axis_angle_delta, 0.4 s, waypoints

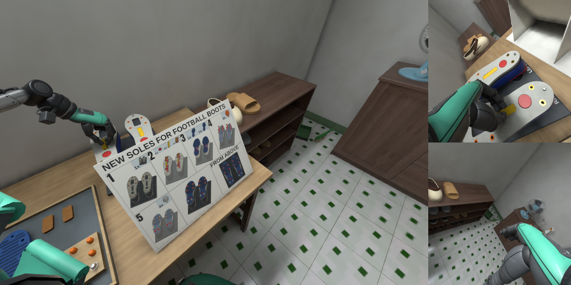R 481 -335 551, 0 0 -100, 100 0 0, 96, tips 15 -12 123, 21 106 124, 4 106 125, -13 107 122, -28 104 102. L 393 573 145, -13 9 -99, -80 58 16, 3, tips 15 -38 124, 24 -56 125, 6 -58 124, -10 -43 56, -22 -42 51. Base. Head 20 39. Camera 127 29 556, 66 27 -70, 34 -94 -4

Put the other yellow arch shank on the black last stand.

right position: 0.0 0.0 0.0
left position: 0.0 0.0 0.0; gripper: 1.5; thumb: 0.0 0.8 0.0; index: 0.0 -0.8 0.0; middle: 0.0 -0.8 0.0; ring: 0.0 0.1 0.1; little: 0.0 0.1 0.1
